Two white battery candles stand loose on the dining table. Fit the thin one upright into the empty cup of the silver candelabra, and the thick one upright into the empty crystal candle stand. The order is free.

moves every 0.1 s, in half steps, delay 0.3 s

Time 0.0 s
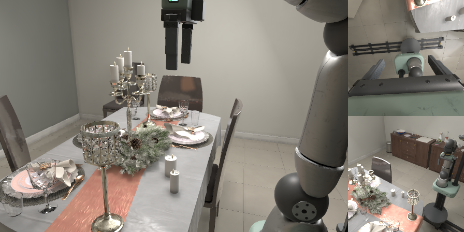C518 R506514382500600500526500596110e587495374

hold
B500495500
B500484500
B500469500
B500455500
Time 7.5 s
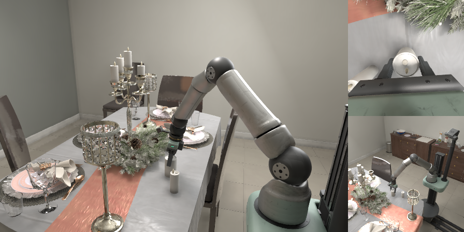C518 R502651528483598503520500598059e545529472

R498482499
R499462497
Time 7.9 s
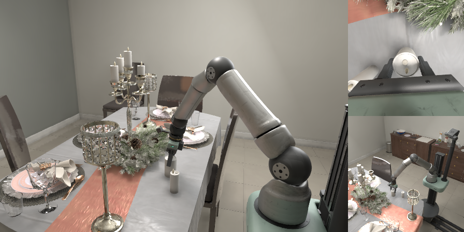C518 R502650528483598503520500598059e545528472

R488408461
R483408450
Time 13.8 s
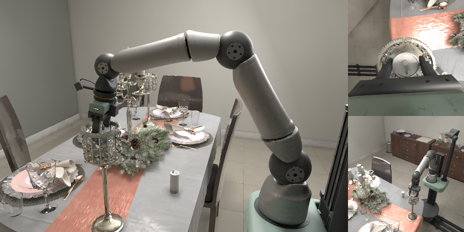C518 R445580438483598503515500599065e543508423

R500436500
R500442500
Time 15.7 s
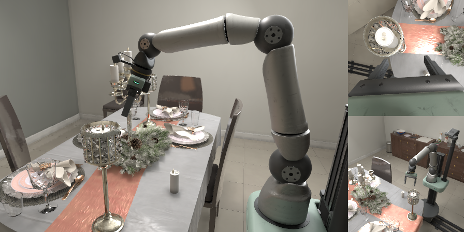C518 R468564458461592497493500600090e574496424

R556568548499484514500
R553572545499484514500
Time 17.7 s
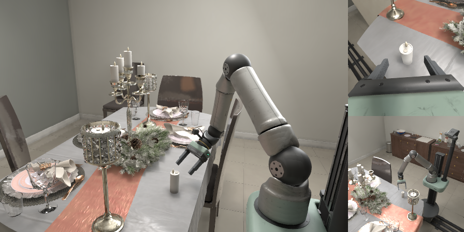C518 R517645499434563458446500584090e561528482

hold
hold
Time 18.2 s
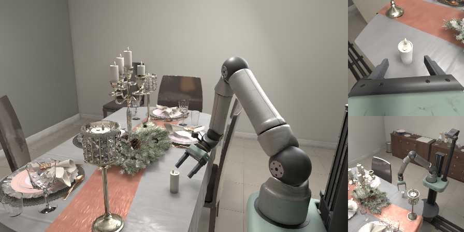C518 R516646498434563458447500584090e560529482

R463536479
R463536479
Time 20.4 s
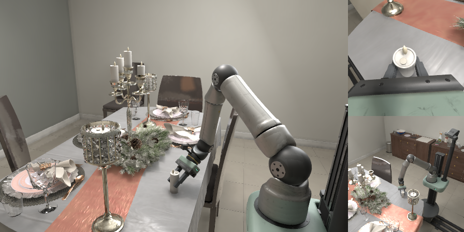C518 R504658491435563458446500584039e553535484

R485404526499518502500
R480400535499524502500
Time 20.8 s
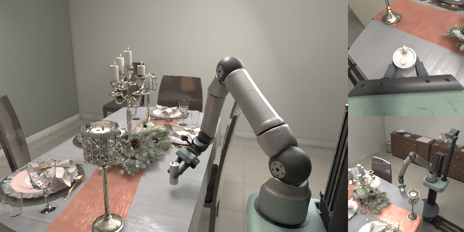C518 R503642494431563463452500588039e557523475

R474404548499534504500
R473404552501536503500
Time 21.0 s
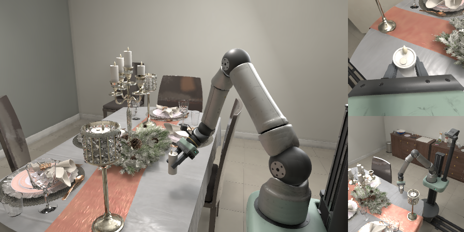C518 R500631498428562470462500592039e561516469

R473404552501536503500
R473404552499536504500
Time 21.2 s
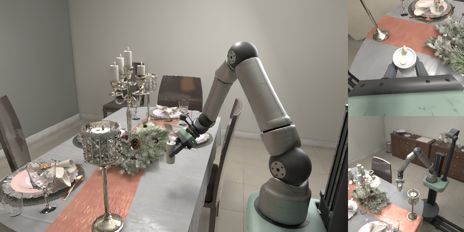C518 R498620503424561479474500596039e564511463

R473406552500536504500
R476404551501538503500
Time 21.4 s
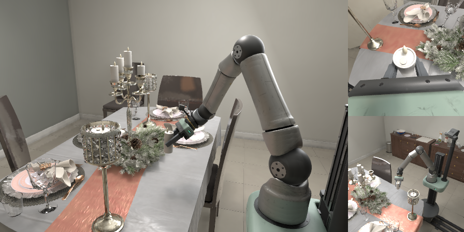C518 R495609509421561490488500599039e566507456

R477404551501538503500
R477404553501536503500
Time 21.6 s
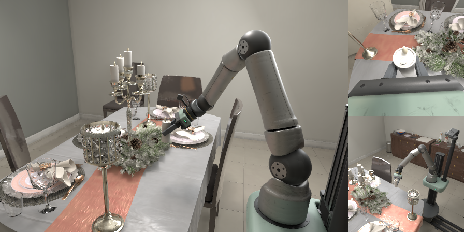C518 R492599515420560501501500600039e569504451

R476406551501536503500
R476404551501536503500
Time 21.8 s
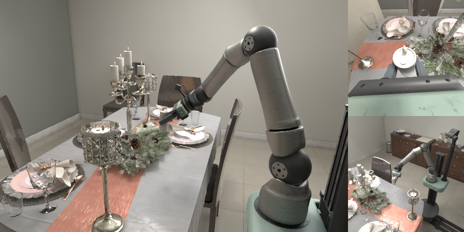C518 R489588520420559513516500599039e570501446

R477404551501536503500
R477406553503538503500
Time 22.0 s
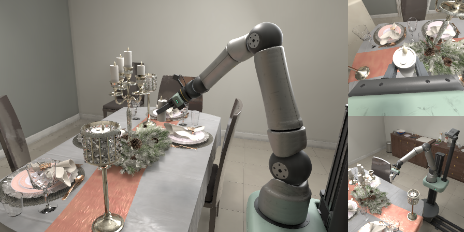C518 R486578526422558524529500596039e571500442

R476408555502538505500
R473410556500534504500
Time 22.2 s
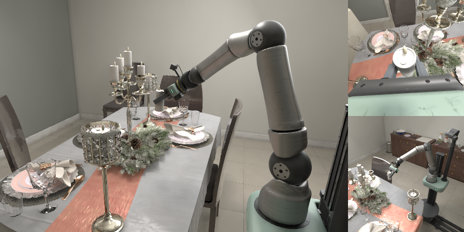C518 R484567532426557534542500591039e571499439

R469418563501532503500
R464426570502530501500
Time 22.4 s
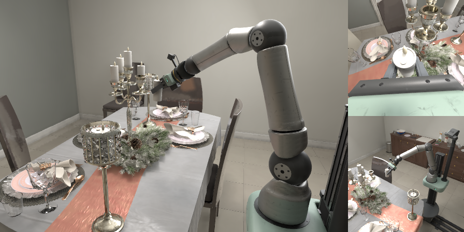C518 R481557538431556545555499584039e569500438

R457440575501524503500
R451456580501518503500
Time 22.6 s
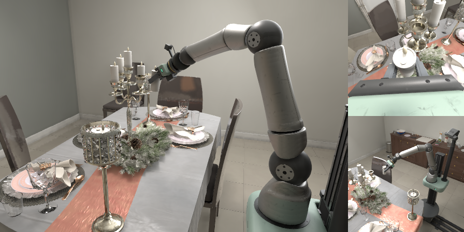C518 R478547544436555554564500577039e563501438

R447476580502510501500
R447492574
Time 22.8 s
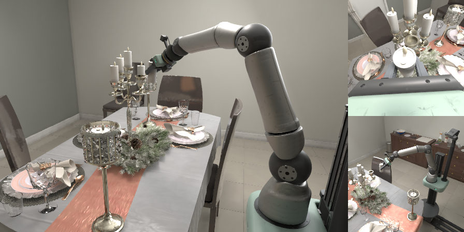C518 R474539552442555560572500569039e554506442

R460500557
R474498537501500503500
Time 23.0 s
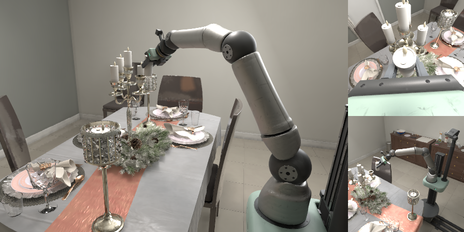C518 R468535561446555564576500565039e545513449

R486496518
hold
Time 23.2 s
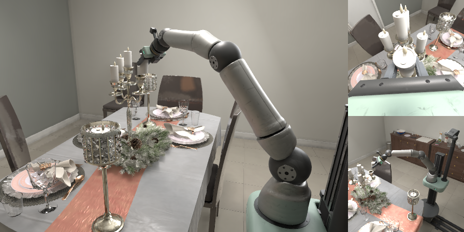C518 R463535569446555564577499564039e541520457

hold
hold
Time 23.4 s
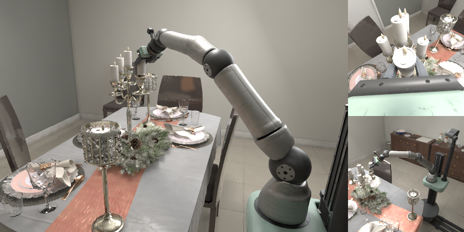C518 R460535572446554564577500564039e539523460

hold
R498510499
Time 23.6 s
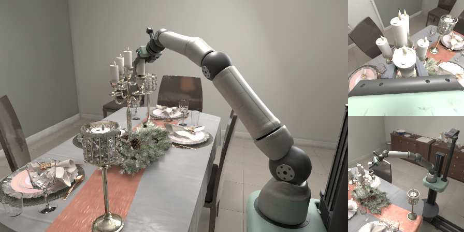C518 R460535572446554564577500564039e539523460

R498518499
R500518500
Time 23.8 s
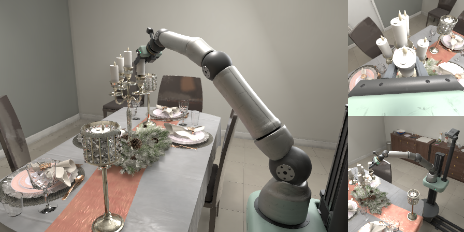C518 R460535572446554564577500564039e539523460

R500516500
R500516500
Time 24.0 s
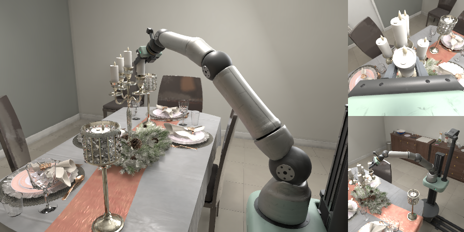C518 R460536572446554564576500564039e539523460

R498516499e493502495
R499512502495500496500
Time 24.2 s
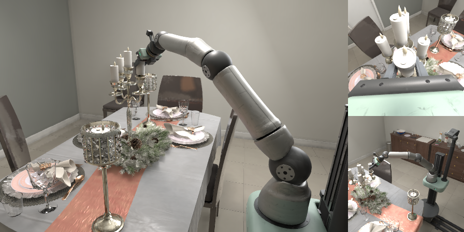C518 R460538572446554565577500564039e539523459

R497512503490500492500
R498512506488500491500
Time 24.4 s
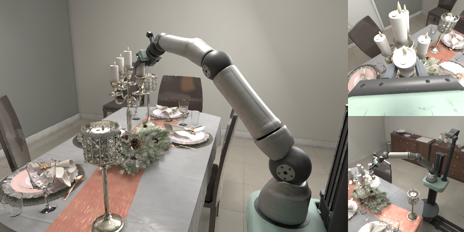C518 R460540572446554564577500564039e539523459

R499512504490500492500
R499510502493500495500
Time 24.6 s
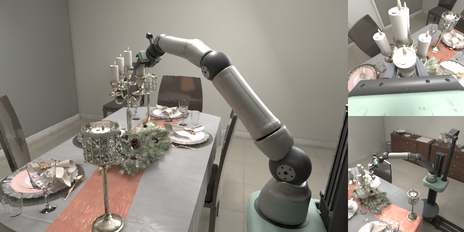C518 R459541572447557563577500564039e538525461

R500506500
hold
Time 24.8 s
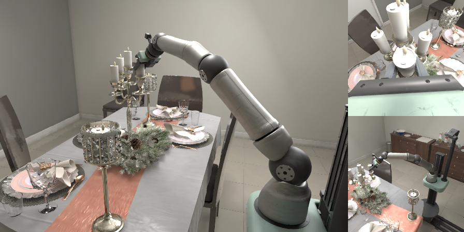C518 R459542573449561561576500564039e537529464

hold
R500502500
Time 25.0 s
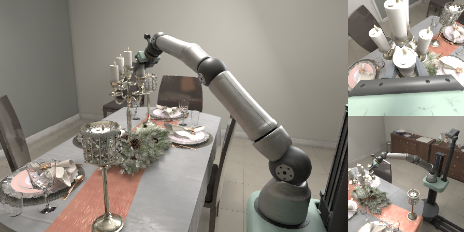C518 R459544573450563559577500564039e537529465

hold
hold
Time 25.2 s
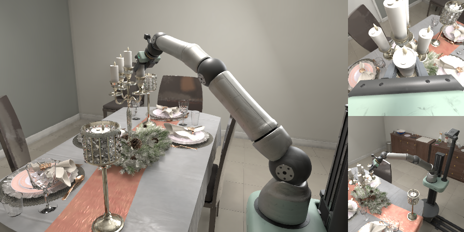C518 R459544573450563559577500564039e537529465

R500500500500500500531
hold
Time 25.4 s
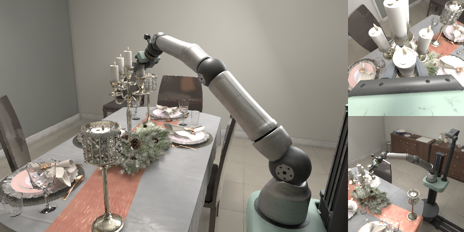C518 R459544573450563559577500564039e537529465

hold
hold
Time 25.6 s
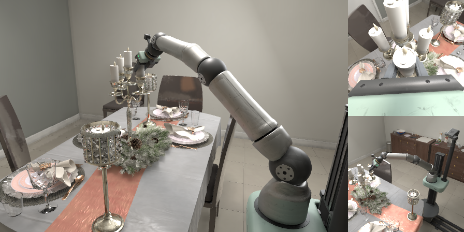C518 R459544573450563559577500564042e537529465

hold
R506496491
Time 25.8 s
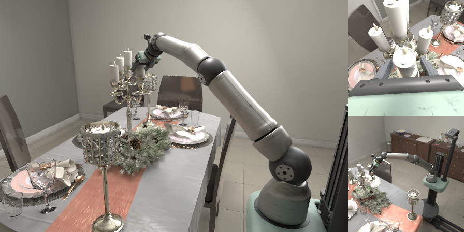C518 R459544573450563559577500564070e537529465

R516490481
R529480464
R539476455
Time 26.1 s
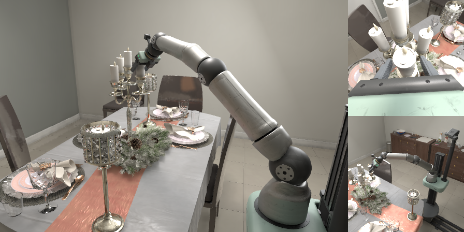C518 R459544573450563559577500564070e537528464

R541474450
R538476453
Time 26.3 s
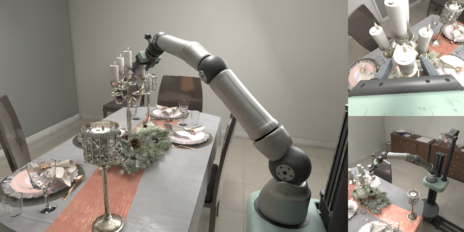C518 R462542570450563559576500564070e539523459

R530480462
R522486477
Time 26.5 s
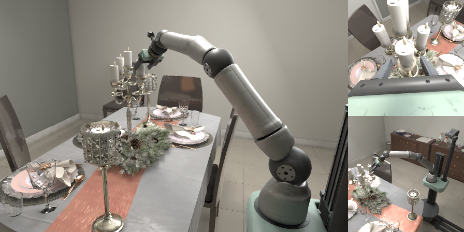C518 R466539565450563559576500564070e543516452

R511494489
hold
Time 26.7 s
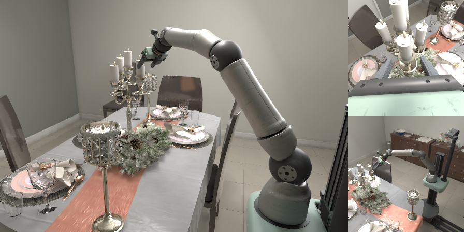C518 R470537560450563559576500565070e547512447

hold
hold
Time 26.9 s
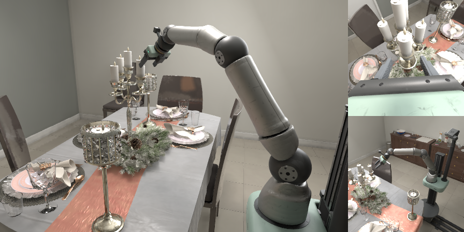C518 R472535558450563559577500564070e548510446

hold
hold
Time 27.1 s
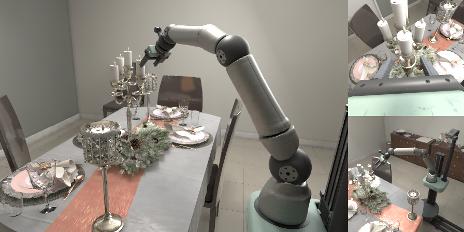C518 R472536557450563559576500564070e548510446

hold
hold
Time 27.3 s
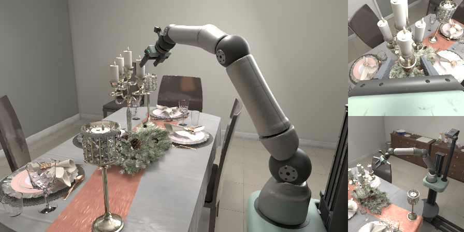C518 R472536557450563559577500564070e548510446

hold
hold
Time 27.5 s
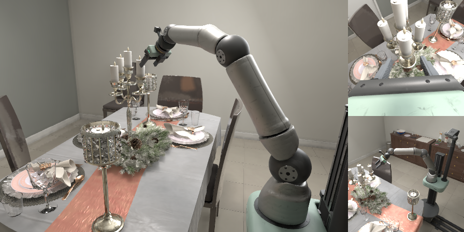C518 R472536557450563559577500564070e548510446

hold
hold
